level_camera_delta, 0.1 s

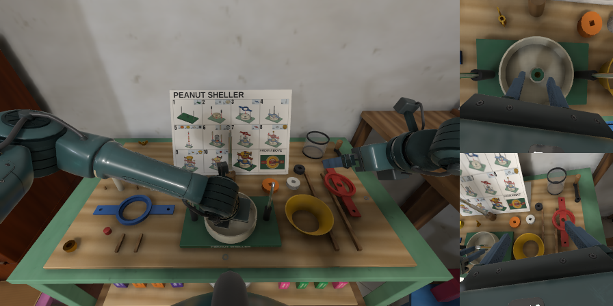R 286 314 346, -13 73 67, 98 0 19, 110. L -2 476 309, 8 90 42, 98 0 -20, 44. Base. Head 0 40. Camera 549, 0 64 77, 100 0 0

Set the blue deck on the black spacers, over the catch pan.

R500500500 L477482483498506501500 B500500500 E500500
